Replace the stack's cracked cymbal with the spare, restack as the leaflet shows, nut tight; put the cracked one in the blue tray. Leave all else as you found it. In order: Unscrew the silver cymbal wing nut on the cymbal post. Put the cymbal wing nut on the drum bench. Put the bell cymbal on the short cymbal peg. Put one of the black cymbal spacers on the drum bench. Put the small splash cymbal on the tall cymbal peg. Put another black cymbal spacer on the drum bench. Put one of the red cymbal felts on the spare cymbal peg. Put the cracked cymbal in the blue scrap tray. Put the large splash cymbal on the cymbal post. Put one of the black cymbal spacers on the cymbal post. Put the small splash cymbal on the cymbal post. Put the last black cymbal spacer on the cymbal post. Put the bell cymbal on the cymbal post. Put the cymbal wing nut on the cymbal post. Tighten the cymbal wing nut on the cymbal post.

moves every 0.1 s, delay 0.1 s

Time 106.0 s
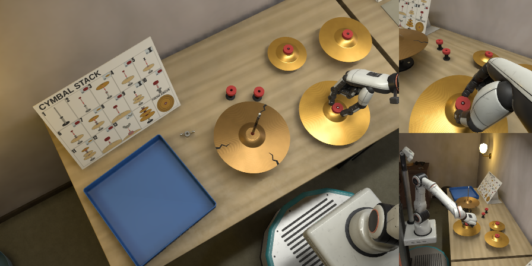C569 R620812393466589470436502577019t521537676i522590678m509564589r486561579l469559572e648715296

hold
Rt501508499i501494499
Rt500503500i500498500
Rt500499500i500501500
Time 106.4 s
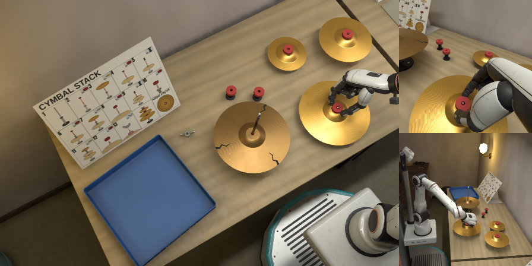C569 R620812393466589470436502577019t521537677i522591678m509564589r486561579l469559572e648715296

Rt500498500
Rt500498500i500501500
Rt500498500i500502500
Rt500495500i500508500m500499502r500499502l500499502
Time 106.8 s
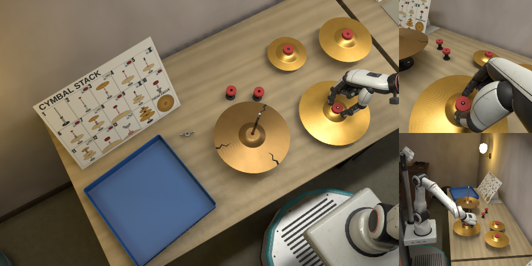C569 R620812393467589470436502577022t520535677i522593678m509564589r486561579l469559572e648715296

Ri500510500m500501505
Rt501497500i500507500m500499508r500497508l501497507
Rm500500508r500498505l501498505
R501499500m500499508r500496506
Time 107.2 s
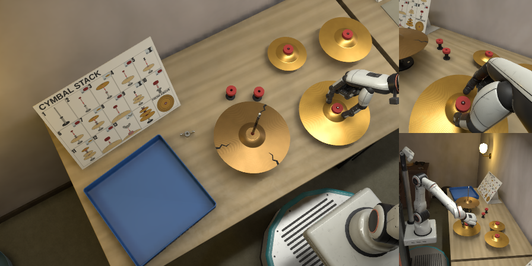C569 R620812393467589470436502577031t521531677i522602678m509564596r486558585l469556577e648715296

R502495501m500499507r500498505l501498504
R504490503m500498506
R505486504m500500502r500500503l501499503
R505484505m500500501r500501502l501501502
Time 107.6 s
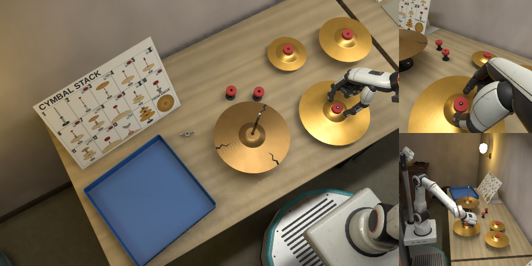C569 R621809394467589470436502577031t521530677i522603678m509562605r486556591l470554582e648715296

R504487504m500500501r500501502
R503491503l500501502
R502496501
R501498500
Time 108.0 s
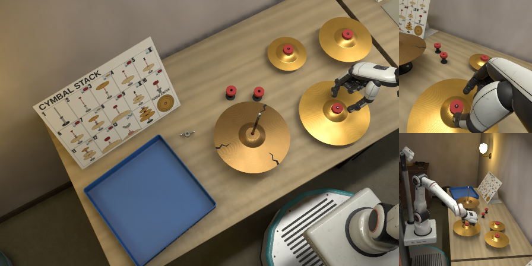C569 R623805396467589470436502577031t521530677i522603678m509562605r486557593l470555584e648715296

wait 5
R499500499
hold
hold
hold
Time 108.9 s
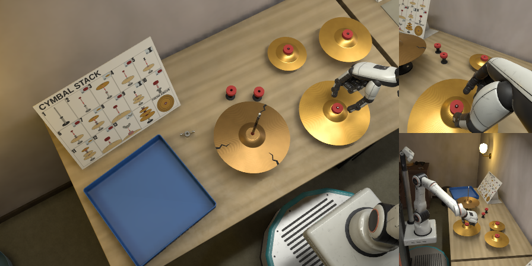C569 R623804396467589470436502577031t521530677i522603678m509562605r486557593l470556585e648715296

Rt500499500i500502500m500500501
Rt500489502i501512502m499498514r500500504l501499502
Rt500473502i503528502m497516545r499503537l502495518
Rt501466500i504533500m496558565r496537571l499513553
Rt500467496i506526498m497576552r496576569l490559565
Ri505516497m500559521r496585535l488587539
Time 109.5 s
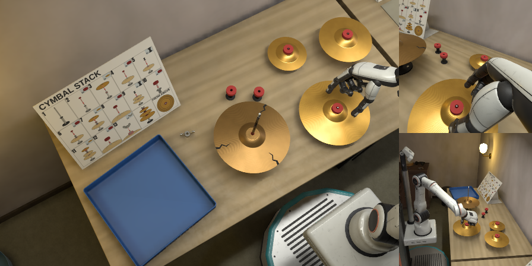C569 R622805395467589470436502577080t521505679i525631680m506581656r485562638l471551612e648715296

Ri503509498m501529502r500553506l492571504
Rm501516500r501522497l500529493
Rl501512494
Rm500505500
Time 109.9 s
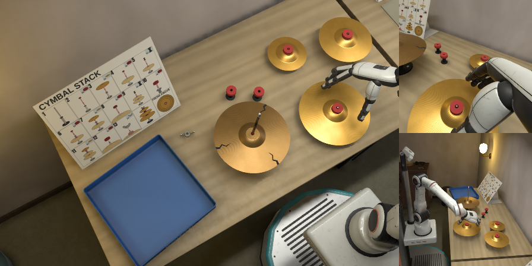C569 R622804396467589470436502577136t521485675i529648677m506644678r482647673l461639650e648715296

Rr500501500
hold
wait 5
R499499500t500502501i500497501m500499500r500499500l500499500
R495497499497503500500t500512502i500490501m500494500r500493500l500495503
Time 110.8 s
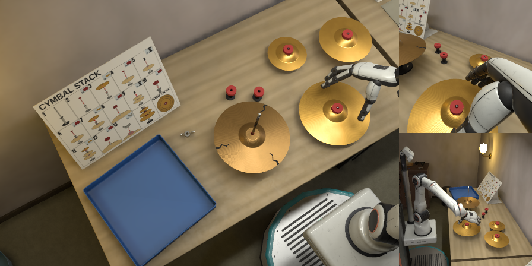C569 R622804396467589470436502577136t521485675i529649677m506649678r482650672l461646646e648715296

R490496498493507500500t500517501i500485501m500488500r500488500l500492504
R485494497489510501500i501488500m500488500r500487500l500491504
R481492496487512501500t500509500i501489500m500488500r500487500l500492504
R480491495486512501500t500511500i500489500m500488500r500487500l500494502
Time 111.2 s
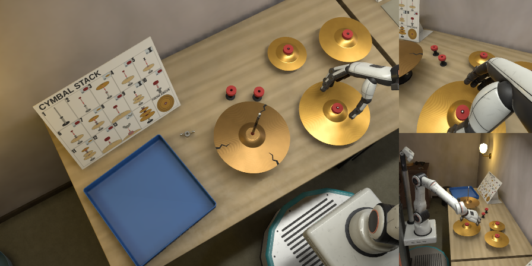C569 R617802394462585463445512583111t521502676i530632678m506636678r483636672l461635652e648715296

R480492495486513500500t500514500i500488500m500488500r500487500l500492503
R480492495487513500500t500511500i500489500m500488500r500487500l500490501
R480492495487513501500t500510500i500488500m500488500r500488500l499490500
R480492495486513501500t500510500i500488500m500488500r500488500l500491499
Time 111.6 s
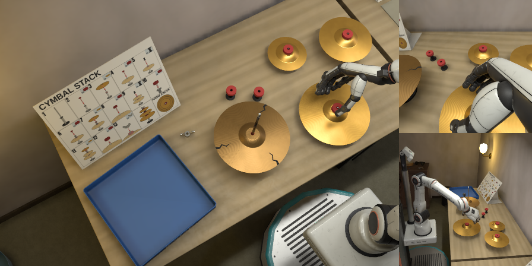C569 R608798392454576454462531587081t521516677i530617678m506620678r483619672l462621656e647715294

R481492495486512501500t500509500i500488500m500488500r500488500l500490500
R482493495487512501500t500509500i500488500m500488500r500488500l500488500
R484495495486513501500t500509500i500494500m500488500r500490500l500488500
R484496495486513501500t500508500i500496500m500495500r500495500l500496500
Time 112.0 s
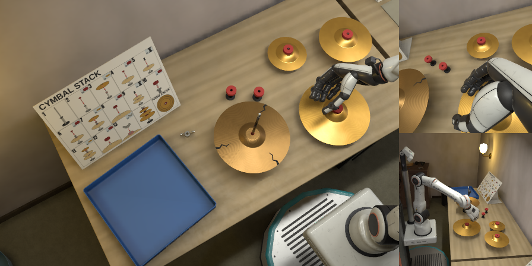C569 R599795390443564449479549585053t521528677i530601678m506604678r483603672l461607655e647715293

R486497495486512501500t500503500i500498500m500496500r500498500l500497500
R487498495486513501500t500499500i500499500m499500500
R489499495486513501500t500503499i500497499m500498499
R489499494486512501500t500502500i500499500m500499500
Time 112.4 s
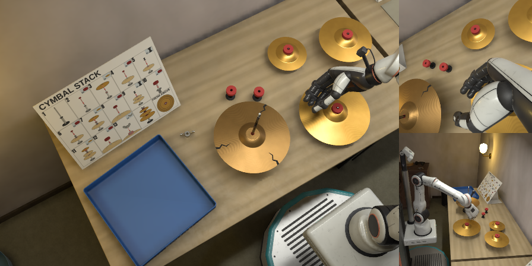C569 R592793388432552449495566575045t521532677i530598678m506600678r483599672l461602655e647715293

R490500495486512500500t500503500i500499500
R492501495486512500500t501505499i500498500m500499500
R493502495486513501500t500500501i500501500
R493503495486513501500t500498500
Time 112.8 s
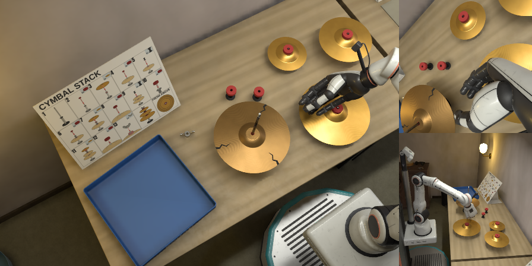C569 R587793386422541453507581558039t522537676i530596678m506598678r483599672l461602655e646715293

R493503494486512500500
R494503494486512500500t500499500
R495504494486513501500
R496505495486512501500
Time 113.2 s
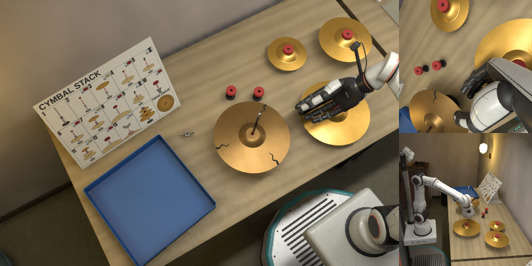C569 R584794384413531462516591537042t521534677i530598678m506598677r483599672l461602655e646715293

R496505495486512501500
R497504495487511500500
R498504495489509500500
R499504496492507500500
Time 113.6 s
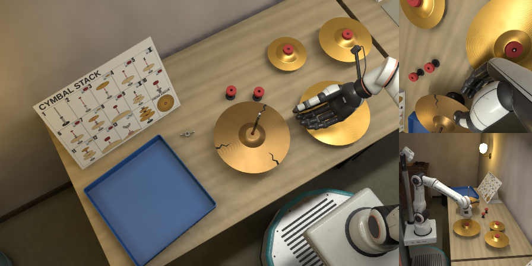C569 R582796382406523473520597514042t521534677i530598678m506598677r483599672l461602655e646715292

R499502498495505500500
hold
hold
hold
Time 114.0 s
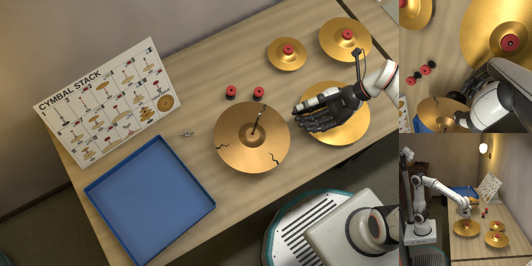C569 R581797382405521478520598507042t521534677i530598678m506598677r483599672l461602655e647715292

R491504497
R481508495
R475507493
R475503493500500501500
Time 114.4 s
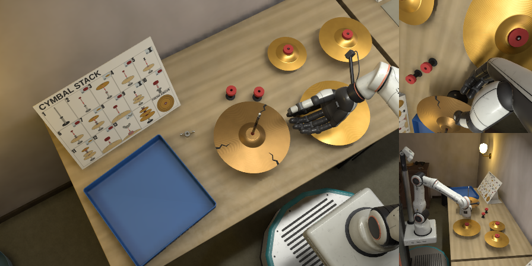C569 R575799381405521477520598507042t521535677i530598678m506598677r483599672l461602655e646715292

R478500494501500502500
R481497495502500503500
R482495495502500504500
R482495495503500505500
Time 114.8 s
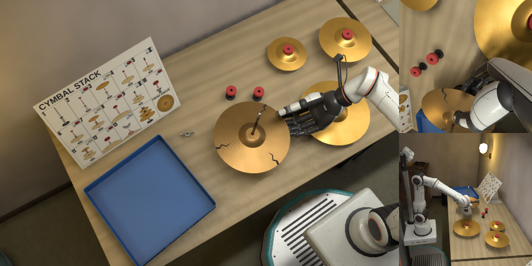C569 R566799378404518477517598509042t521535677i530598678m506598677r483599672l461602655e646715292

R482495495503500505500
R483495495503500504500
R485495496502500504500i500499500
R488496497502500503500
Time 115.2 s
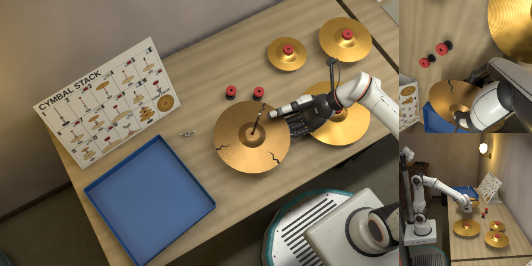C569 R558797376404513477510599513043t521535677i530599678m506598677r483599672l461602655e646715291

R493498498501500502500
R498498499
hold
Ri500498500
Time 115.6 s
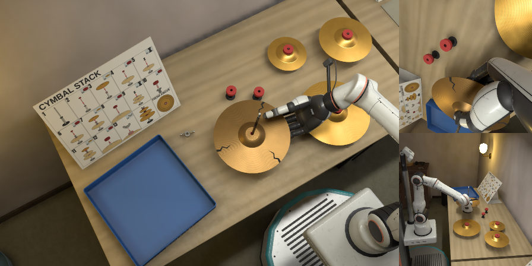C569 R555796376403511477507599514043t521534677i530599678m506598677r483599672l461602655e647715291

Rt501510500
Rt502519498
Rt505531490
Rt505531488
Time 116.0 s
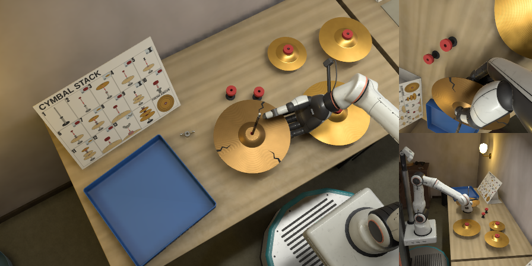C569 R555796376403511477508599514028t523549676i530598678m506598677r483599672l461602655e647715291

Rt505529485
Rt505527482
Rt506525480
Rt505523478
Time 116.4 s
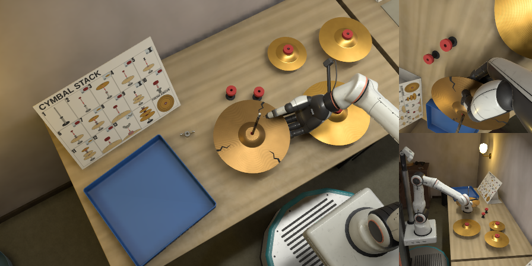C569 R555796376403511477508599514000t530585657i530601679m506599678r483599672l461602655e647715291

Rt504521477m500499500
Rt503519479
Rt502517483i500490498
Rt501515486i500488498
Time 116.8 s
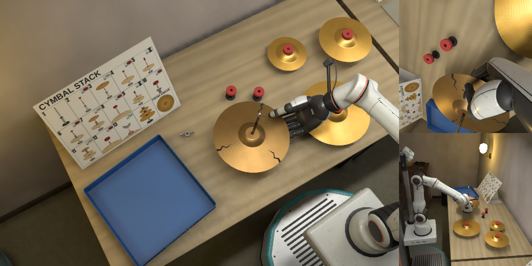C569 R555796376403511477508599514000t533595647i530608679m506603679r483600673l461602655e647715291

Rt501513487i500489499m500495499
R501499500
R502492500501500502500
R503483500501500504500
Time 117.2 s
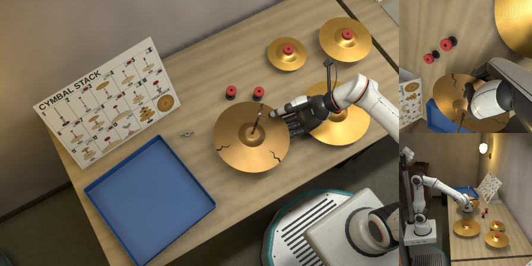C569 R555795376403510477507599514000t533596647i530609679m505603679r483601673l461602655e647715291

R502474499
R501467499
R500464500
R500464500
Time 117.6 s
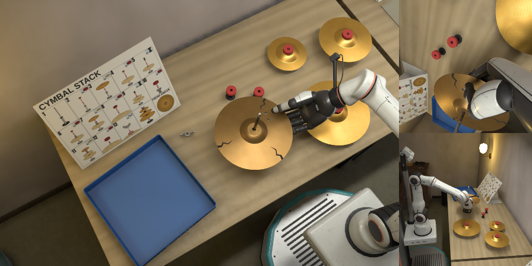C569 R555784376403508478505599516000t533596646i530609680m505605679r482602673l461602655e648715286

R500464500
R500464500
R500465500
R500465500
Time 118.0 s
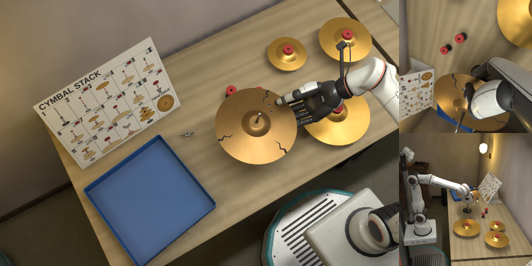C569 R555769376403509478505599516000t533597646i530610680m505605679r482602673l461602655e649715283

R500466500
R500465500
R500465500
R499466498
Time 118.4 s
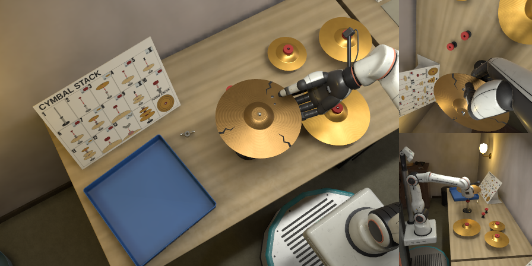C569 R555754376403509478506599516000t533597646i530610680m505605679r482602673l461602655e650715282

R491469488500501501500
R482470476500502499500
R474473466500502498500
R470478462499503497500
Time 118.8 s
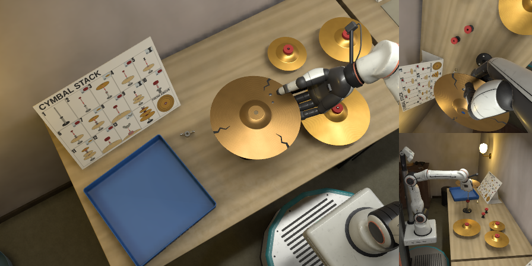C569 R549741369403511480508598516000t533597646i530610680m505605679r482602673l461602655e651716279

R466483459499504497500
R464489460500504496500
R461499464500504496500
R458508469500504496500
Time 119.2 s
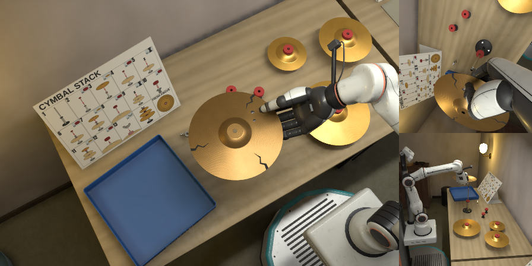C569 R533736353403518486516597516000t533597646i530610680m505605679r482602673l461602655e658717276

R458519476499503496500
R459526481499503496500
R460531484500503496500
R459532484500504496500
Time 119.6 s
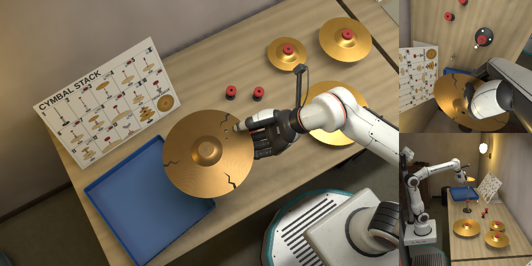C569 R515745343404526492524596515000t533597646i530610680m505605679r482602673l461602655e657716283

R460532486499504496500
R460532486499503497500
R461532486500503497500
R461531486500503496500
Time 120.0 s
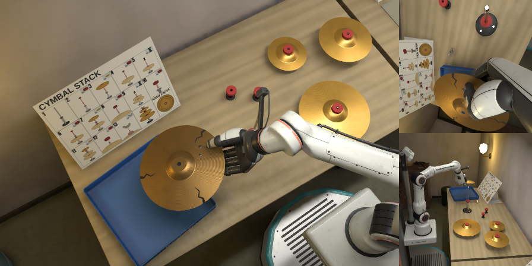C569 R496760336405532498531594514000t533597646i530610680m505605679r482602673l461602655e646715291

R460532486500503496500
R460532486500504497500
R460532486500504497500
R461532486500503496500
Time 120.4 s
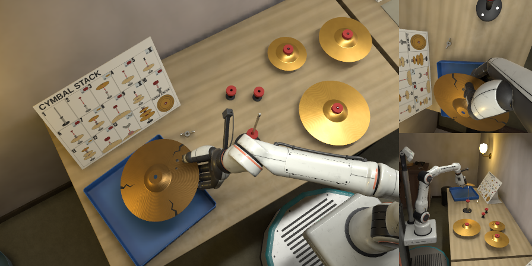C569 R478774330408539504539591513000t533597646i530610680m505605679r482602673l461602655e628717295

R464529487500503497500
R469525489500503498500
R477518492500502499500
R487511496
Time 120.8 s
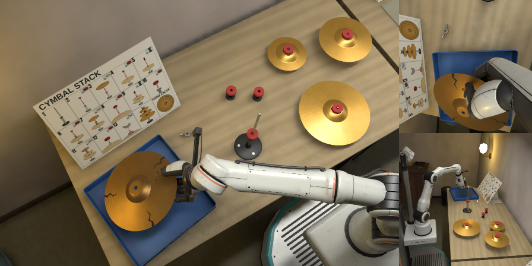C569 R463787325411544509545589511000t532597646i530610680m505605679r482602673l461602655e610723296

R495504499499500500500
R500500501
hold
hold
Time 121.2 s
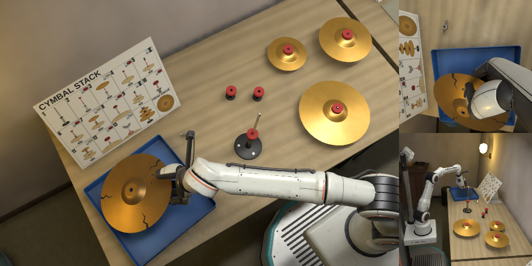C569 R460789324411545509546588511000t532597646i530610680m505605679r482602673l461602655e605726296

hold
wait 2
R502497501
hold
R502497500
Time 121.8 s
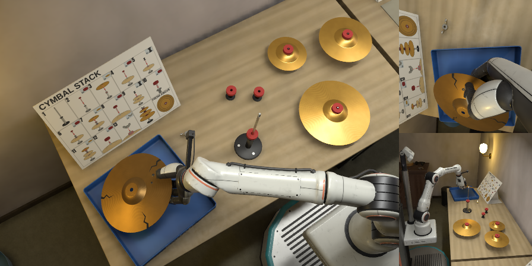C569 R460789324411545509546588511000t532597646i530610680m505605679r482602673l461602655e605726296

hold
hold
R500506500
R499515500
R497522501
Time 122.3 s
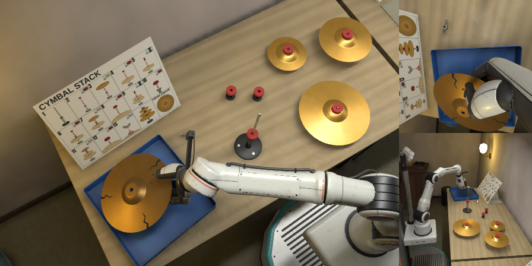C569 R460792324411545509546588511000t532597646i530610680m505605679r482602673l461602655e605726296

R497522501
R498519500500500500500
R499513500
R499509500
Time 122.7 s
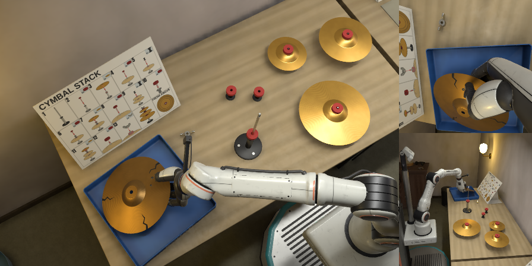C569 R458801325411546509546588511000t532597646i530610680m505605679r482602673l461602655e602727296

R500507500
hold
R501499500
R501498500
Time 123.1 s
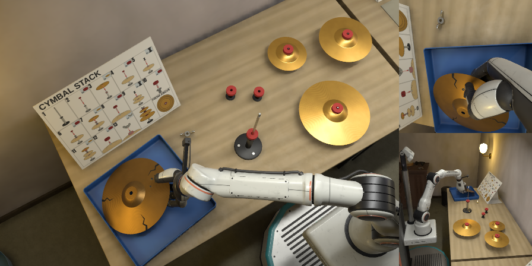C569 R458804325411545509546588511000t532597646i530610680m505605679r482602673l461602655e601728297

hold
R501498500500500500500t501509491i500490499m500495499r500498500
R500496499t500503497i500497500m500498500r500499500
R499494499t500499500i500501500m500501500r500501500l500501500
R499494499i500501500m500501500r500502500l500502500
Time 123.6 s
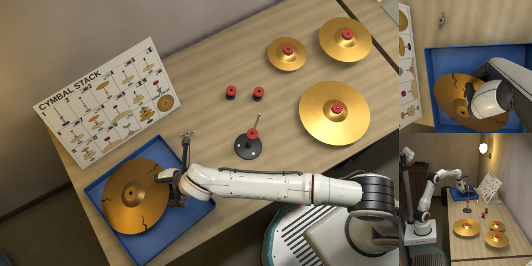C569 R457804324412546509547588511000t532596646i530610680m505605680r482602673l461602655e600728297

R500495500t500498501i500502500m500502500r500502500l500503500
R501496500500500499500t500498501i500502500m500502500r500502500l500503500
R503498500499500497500t496479514i500502499m500504499r500505500l500505500
R506500499499500496500t493457522i500506498m500509498r500509499l500510500
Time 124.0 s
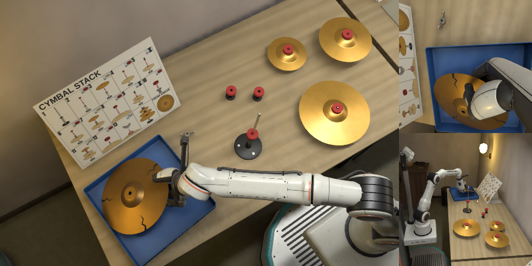C569 R457802324412547509548587511000t532593648i530614680m505609680r482605673l461606655e600729297

R507502499499501496500t492446524i500510498m500512498r500515499l500511500
R507504499498501495500t494448516i500515499m500514499r500516500l499520499
R508505499498501494500t496459508i500519499m501514500r500516500l499523495
R509506500498501493500t498468502i500521498m501515500r500516500l501519493
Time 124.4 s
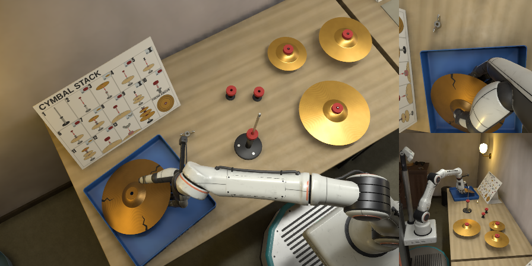C569 R460805324416553509554584508075t523530676i530628678m505624678r482623673l459628655e598730297

R509507500498501493500t499475500i500516499m500516500r500516500l503512493
R508509500498501493500t500479500i500510500m500517500r500513500l501518489
R508508500498502493500t500482500i500503501m500513500r500511500l501515491
R509508500498502493500t500486498i500498501r500509500l499513492
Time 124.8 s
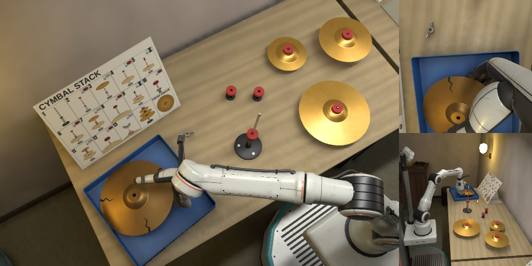C569 R464809324422562508563578505131t521496677i530650676m506645678r482644673l463645647e596732298

R510508499498501493500m500502500r500505500l498502499
R509507499498501493500t500496499r500502500l498498502
R508506499498501493500
R508507500498502493500l499499501
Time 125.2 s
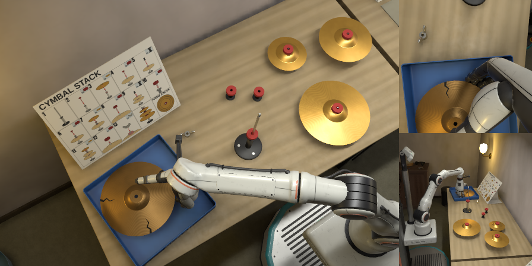C569 R468812324429570508570571502136t521484675i530645678m506648678r482650673l461648645e592734298

R507507500498501493500i500504499r500503499
R506505500498501494500m500504499
R506504500499501495500
R505503500500501496500m500506499r500503499
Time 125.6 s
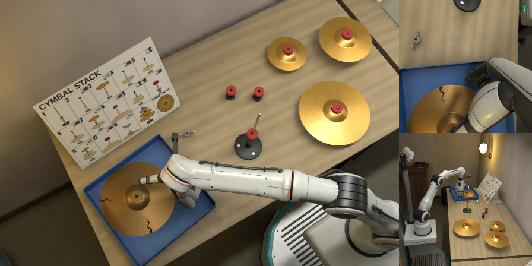C569 R471814324437577506577564498136t521484675i530647677m506646678r483650673l460646646e588737299

R504500500500501497500
R504491500i500502499m500506499
R505480500500500500500i500501500m499505499r500499500
R505471500m499500500
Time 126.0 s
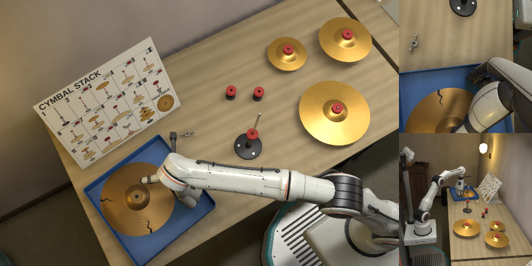C569 R472812324440580507580560497136t521484675i530649677m506651677r482652672l460646646e587739300

R506469500m500498501
R505476499m501497501r500499500
R503484499i500499500
R501493500m500499500
